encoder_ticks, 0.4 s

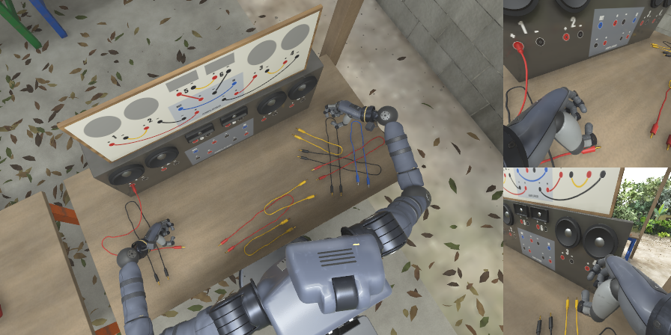R joints 0 50 14 89 101 -62 -25, 509 -405 204, 14 57 -81, 93 21 31, 11, tips 17 29 106, 18 65 108, 6 43 74, -10 40 66, -22 40 59. L joints -2 62 -16 89 105 -56 -14, 410 348 71, -33 -54 -77, -93 30 19, 12, tips 17 -28 106, 17 -66 108, 6 -44 74, -10 -40 66, -22 -39 59. Torso joints 806. Base. Camera 171 118 1355, 25 -13 -96, -47 -88 0
2048,2621,2210,3062,3194,1343,1759,11,17,29,106,18,65,108,6,43,74,-10,40,66,-22,40,59,2027,2757,1869,3065,3240,1408,1891,12,17,-28,106,17,-66,108,6,-44,74,-10,-40,66,-22,-39,59,806,0,0,2048

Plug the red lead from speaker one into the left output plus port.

2048,2622,2211,3063,3194,1343,1761,11,17,29,107,17,66,108,6,43,74,-10,40,66,-21,39,60,1883,2739,2019,3095,3224,1415,1698,11,17,-28,107,18,-66,108,6,-44,74,-10,-40,66,-21,-39,59,805,0,0,2048
